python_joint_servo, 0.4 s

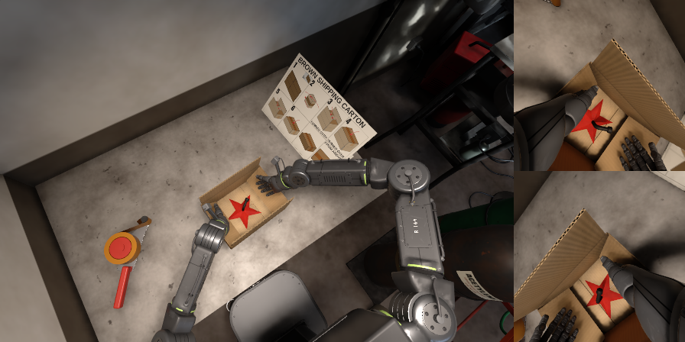R joints 87 45 -119 92 111 -26 108, 540 -108 897, 2 94 -35, 34 -34 -88, 25, tips 47 87 62, 22 121 82, 2 129 85, -15 121 82, -34 104 71. L joints 37 23 -51 98 45 -67 142, 532 -28 899, 21 -91 -35, -27 -40 88, 27, tips 47 -87 63, 22 -121 81, 2 -132 82, -15 -122 82, -34 -103 72. Torso joints 761. Base. Camera 353 81 1821, 25 -24 -94, -51 -86 8
right.servo_j([1.518, 0.784, -2.079, 1.611, 1.941, -0.461, 1.885])
right.gripper.move(0.025)
right.move_thumb(0.047, 0.087, 0.062)
right.move_index(0.022, 0.121, 0.082)
right.move_middle(0.002, 0.129, 0.085)
right.move_ring(-0.015, 0.121, 0.082)
right.move_little(-0.034, 0.104, 0.071)
left.servo_j([0.638, 0.394, -0.891, 1.703, 0.788, -1.170, 2.472])
left.gripper.move(0.027)
left.move_thumb(0.047, -0.087, 0.063)
left.move_index(0.022, -0.121, 0.081)
left.move_middle(0.002, -0.132, 0.082)
left.move_ring(-0.015, -0.122, 0.082)
left.move_little(-0.034, -0.103, 0.072)
torso.move(0.761)
base.move(0.000, 0.000, 0.000)

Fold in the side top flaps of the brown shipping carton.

right.servo_j([1.469, 0.891, -1.872, 1.631, 2.158, -0.619, 1.653])
right.move_thumb(0.047, 0.088, 0.062)
right.move_index(0.023, 0.121, 0.081)
right.move_middle(0.003, 0.131, 0.083)
left.servo_j([0.653, 0.449, -0.808, 1.791, 0.970, -1.139, 2.414])
left.move_thumb(0.047, -0.087, 0.062)
left.move_index(0.022, -0.120, 0.082)
left.move_middle(0.004, -0.134, 0.079)
left.move_little(-0.033, -0.103, 0.072)
torso.move(0.763)
base.move(0.000, 0.000, -0.001)
